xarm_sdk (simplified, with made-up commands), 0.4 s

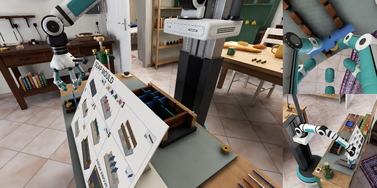R 768 -8 132, -1 0 -100, 100 -1 -1, 51, tips 0 -34 146, 32 -10 147, 20 27 146, -19 27 147, -32 -10 147. Base. Camera 782 674 441, -43 -74 -52, -86 50 0
arm.set_servo_cartesian([768.0, -8.3, 132.3, -179.3, -0.2, 89.6])
arm.set_gripper_position(272)
arm.move_thumb(0.0, -33.7, 146.4)
arm.move_index(31.9, -10.4, 146.8)
arm.move_middle(19.7, 26.9, 146.5)
arm.move_ring(-19.3, 26.6, 146.7)
arm.move_little(-32.1, -10.5, 146.6)
base.move(0.0, 0.0, 0.0)

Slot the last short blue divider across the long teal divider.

arm.set_servo_cartesian([769.3, -7.6, 128.2, -180.1, 0.0, 89.5])
arm.set_gripper_position(277)
arm.move_thumb(0.0, -33.6, 146.3)
arm.move_index(31.8, -10.4, 146.8)
arm.move_middle(19.9, 27.2, 146.6)
arm.move_ring(-19.4, 26.9, 146.8)
arm.move_little(-31.8, -11.0, 146.2)
base.move(-0.1, 0.0, 0.0)
